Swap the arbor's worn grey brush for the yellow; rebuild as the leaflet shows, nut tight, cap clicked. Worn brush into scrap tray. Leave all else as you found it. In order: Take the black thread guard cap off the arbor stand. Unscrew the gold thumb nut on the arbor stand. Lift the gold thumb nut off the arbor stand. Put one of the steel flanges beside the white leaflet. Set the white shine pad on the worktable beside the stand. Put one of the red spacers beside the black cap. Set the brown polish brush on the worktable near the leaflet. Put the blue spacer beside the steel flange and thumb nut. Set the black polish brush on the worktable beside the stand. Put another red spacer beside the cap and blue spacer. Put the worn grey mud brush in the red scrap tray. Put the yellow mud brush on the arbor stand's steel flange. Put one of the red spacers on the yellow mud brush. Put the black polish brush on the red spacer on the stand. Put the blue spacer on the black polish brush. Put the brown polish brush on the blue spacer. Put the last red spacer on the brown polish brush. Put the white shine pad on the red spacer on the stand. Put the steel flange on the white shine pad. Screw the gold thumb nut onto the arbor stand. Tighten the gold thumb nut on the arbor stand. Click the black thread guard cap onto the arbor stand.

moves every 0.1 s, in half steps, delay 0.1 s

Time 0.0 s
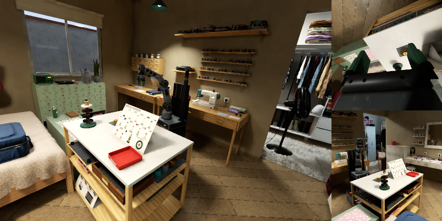C518 R431567690501600500563500422094e499560718

hold
R500498500
R500492500e500492500
R500482500e500480500
R500474500e502472500
R500466500e500464500
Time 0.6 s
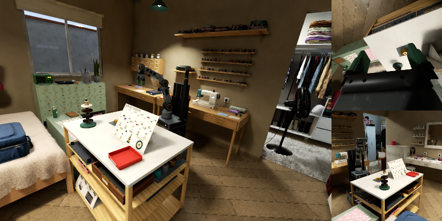C518 R431565690501600500563500422094e498558718

R500458500e498460500
R500452500e496460498
R500450500e492462498
R500456500e496462498
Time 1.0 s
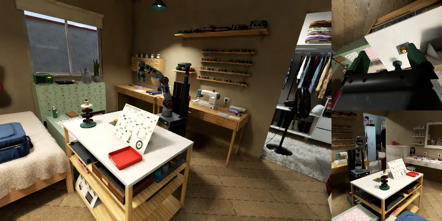C518 R431556690501600500563500422094e498550717

R500460500e500462500
R500460500e500460500
R500460500e500460500
R500462500e500460500
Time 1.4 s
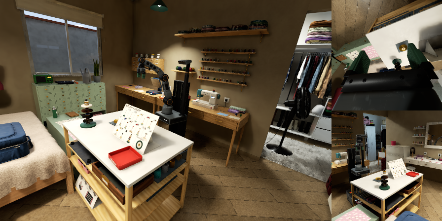C518 R431546690501600500563500422094e497541717

R500464500e502460500
R500460500e500460500
R500460500e500460500
R500462500e502460500
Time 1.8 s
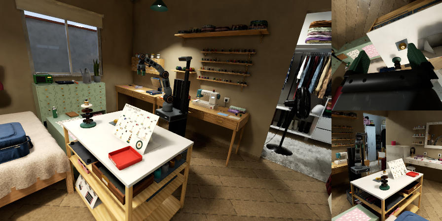C518 R431537690501600500563500422094e497532717

R500460500e500460500
R500460500e500460500
R498460500e500460500
R500462500e502458500
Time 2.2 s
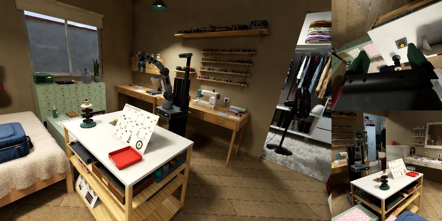C518 R431528690501600500563500422094e497523717

R500460500e500460500
R500458500e498462500
R500462500e500460500
R500464500e502460502
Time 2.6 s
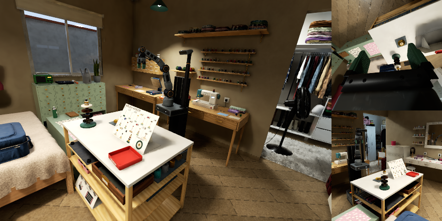C518 R431519690500600500563500422094e497514717

R500460500e500460500
R500458500e500460500
R500460500e500460500
R500460500e500460500
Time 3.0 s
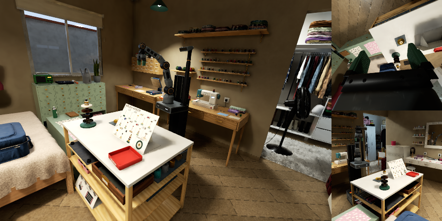C518 R431511690501600500563500422094e497505717

R500462500e500460500
R500464500e502460500
R500466500e504458502
R500474500e508460504
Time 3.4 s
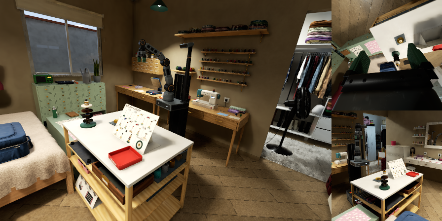C518 R431502690501600500563500422094e498497717

R500484500e506474502
hold
hold
hold
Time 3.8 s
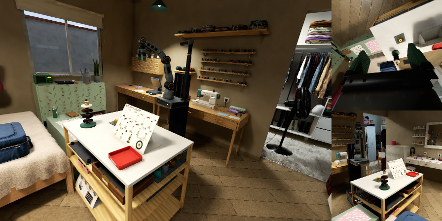C518 R431498690501600500563500422094e499491718

B500500502
B500500506
B500500512
R500498500 B500500518
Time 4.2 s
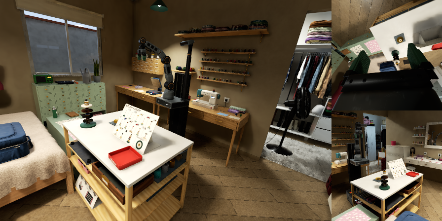C518 R431498690501600500564500423094e499491718

B500500524
B500500529
B501500533
B501500537
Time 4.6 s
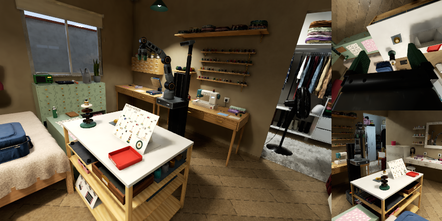C518 R434498683501600500569500427094e500491715

R500500498 B500500542
B500500547
B501500552
B501500556
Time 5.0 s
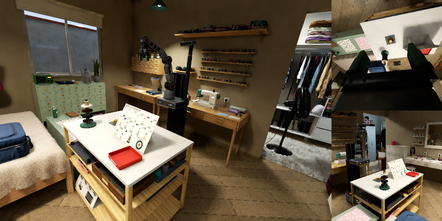C518 R442498671501600500578500437094e503491712

B500500559
B500500563
B501500566
B501500569
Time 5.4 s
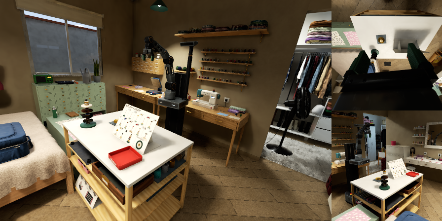C518 R455498656500600500588500452094e507491707

B501500572
B501500576
B501500578
B501500580
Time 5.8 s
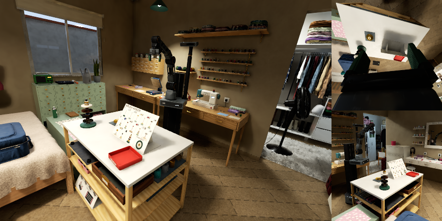C518 R474498641500600500596500473094e513491703

R502500500 B501500581
B500500583
B500500583
B501500584
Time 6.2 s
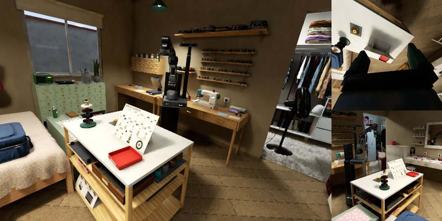C518 R499498630500600501600500498094e522491700

B501500585
B501500585
B501500585
B501500584
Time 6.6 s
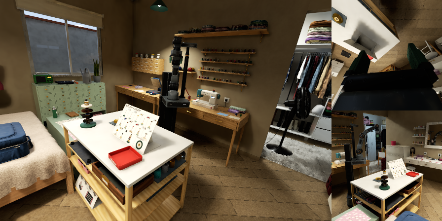C518 R527498626500600501597500523094e531491699

B501500583
B501500581
B501500579
B501500577
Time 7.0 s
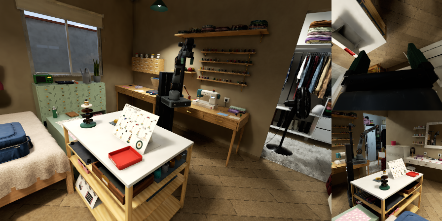C518 R554498628500600501588500547094e540491700

B501500575
B501500572
B500500569
B500500566
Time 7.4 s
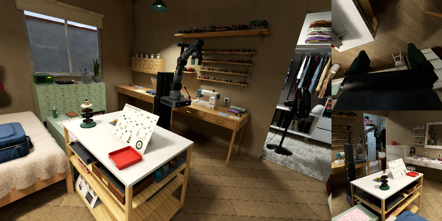C518 R578498637500600501575500566094e547491703

R498498500 B501500562
B501500558
B501500554
B500500550
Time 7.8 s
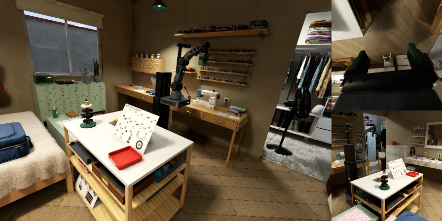C518 R596498648500600501560500580094e553491707

B500500546
B501500541
R500500498 B501500536
B500500531
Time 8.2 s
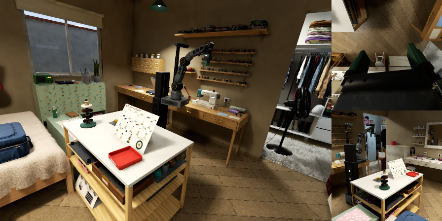C518 R607498658500600500548500588094e556491711

R498500500 B500500526
R498500500 B500500521
B500500516
B500500510
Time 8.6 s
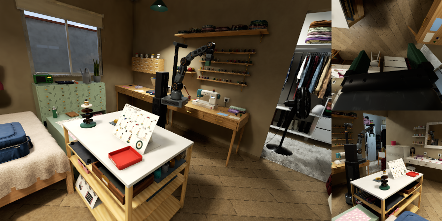C518 R613498665500600500541500591094e558491713

B500500505
hold
hold
hold
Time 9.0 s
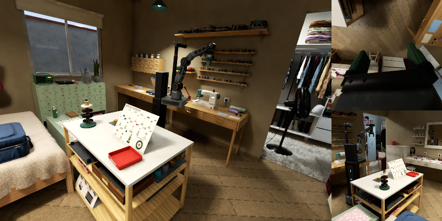C518 R615498667500600500539500592094e559491714

B501500499
B503500498
B507500496
B510500493
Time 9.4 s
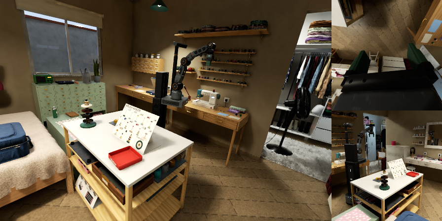C518 R615498666500600500539500592094e559491713

B513500490
B517500488
B520500487
B523500485
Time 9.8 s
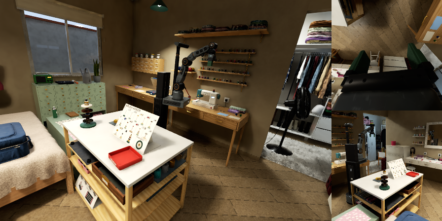C518 R618498662500600500541500591094e564491710

B527500482
B530499480
B533499478
R500500498 B535499478
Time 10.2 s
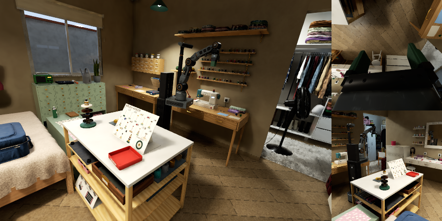C518 R625498652500600500546500589094e573491704

B538499477
B541499474
B544499472
B547499470
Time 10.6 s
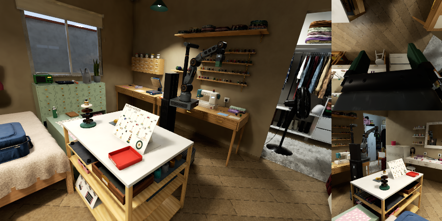C518 R634498638500600500553500585094e586491693

B550498468
B552498466
B554498466
B556498465
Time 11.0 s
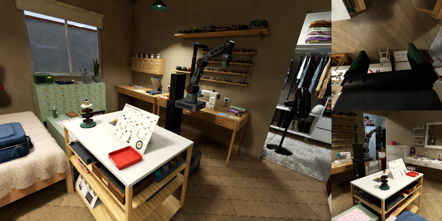C518 R644498618500600500561500579094e602491678

B559498463
B561498462
B562498460
B564497458
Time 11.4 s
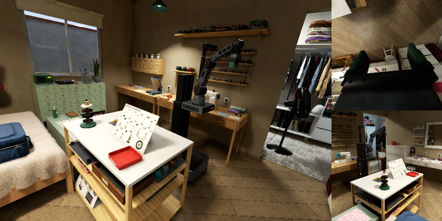C518 R654498595500600500570500572094e619491659

R498500500 B566497457
B567497458
B569497457
B570497456
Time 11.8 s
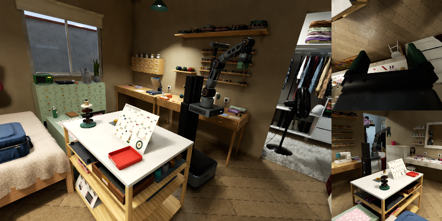C518 R660498566500600501579500562094e634491634

B571497455
B572497454
B573496453
B573496453
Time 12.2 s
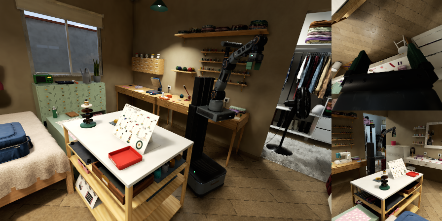C518 R664498535500600500587500550094e648491606

B574496454
B574497455
B574496454
B574496452
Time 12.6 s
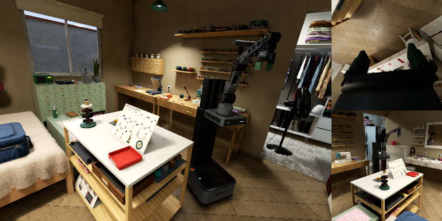C518 R662498502500600500593500536094e657491575

B574496453
B574497455
B574496454
B573496453
